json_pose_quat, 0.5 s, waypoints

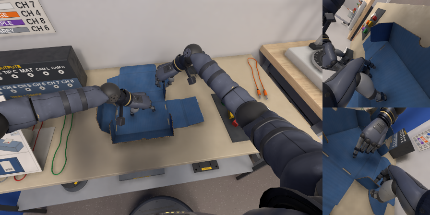R 652 -106 61, 26 0 -97, 1 100 0, 11, tips 15 28 124, 15 66 125, 6 43 74, -10 40 66, -21 39 60. L 538 7 16, 21 2 -98, -9 100 0, 58, tips 14 3 124, 14 -95 125, 6 -44 74, -10 -40 66, -22 -40 59. Camera 120 -11 617, 58 -9 -81, -15 -99 0
{"right": {"position": [0.652, -0.106, 0.061], "rotation": [0.132, 0.006, 0.991, 0.000], "gripper": 0.011, "thumb": [0.015, 0.028, 0.124], "index": [0.015, 0.066, 0.125], "middle": [0.006, 0.043, 0.074], "ring": [-0.010, 0.040, 0.066], "little": [-0.021, 0.039, 0.060]}, "left": {"position": [0.538, 0.007, 0.016], "rotation": [0.107, -0.046, 0.993, 0.003], "gripper": 0.058, "thumb": [0.014, 0.003, 0.124], "index": [0.014, -0.095, 0.125], "middle": [0.006, -0.044, 0.074], "ring": [-0.010, -0.040, 0.066], "little": [-0.022, -0.040, 0.059]}}

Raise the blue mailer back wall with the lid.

{"right": {"position": [0.654, -0.107, 0.059], "rotation": [0.130, 0.006, 0.991, -0.001], "gripper": 0.001, "thumb": [0.015, 0.036, 0.124], "index": [0.016, 0.059, 0.125], "middle": [0.007, 0.043, 0.074], "ring": [-0.010, 0.040, 0.065]}, "left": {"position": [0.538, 0.009, 0.006], "rotation": [0.104, -0.045, 0.994, 0.005], "gripper": 0.056, "thumb": [0.016, 0.001, 0.125], "index": [0.016, -0.097, 0.125], "little": [-0.021, -0.039, 0.059]}}
